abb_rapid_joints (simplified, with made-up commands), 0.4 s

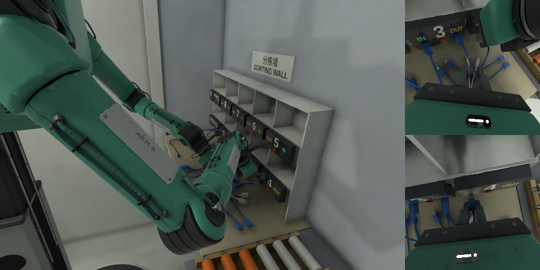R joints 35 18 -62 84 10 -72 63, 645 -77 105, 53 -4 -85, -8 -100 0, 15. L joints 33 29 -73 96 12 -40 40, 567 8 109, 57 -47 -67, -63 -78 1, 26. Torso joints 861. Base. Camera 216 -633 605, 33 85 -42, 93 -36 1
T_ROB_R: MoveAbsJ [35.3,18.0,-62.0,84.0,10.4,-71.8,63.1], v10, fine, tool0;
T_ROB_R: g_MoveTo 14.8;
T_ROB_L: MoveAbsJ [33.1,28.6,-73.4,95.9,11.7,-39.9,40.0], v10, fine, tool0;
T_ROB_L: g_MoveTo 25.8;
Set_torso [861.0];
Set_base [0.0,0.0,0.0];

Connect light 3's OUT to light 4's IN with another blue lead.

T_ROB_R: MoveAbsJ [35.9,17.6,-61.7,82.5,11.0,-71.1,62.2], v20, fine, tool0;
T_ROB_R: g_MoveTo 0.0;
T_ROB_L: MoveAbsJ [33.2,28.6,-73.4,95.7,11.8,-39.8,39.9], v10, fine, tool0;
Set_base [-0.1,0.0,0.0];
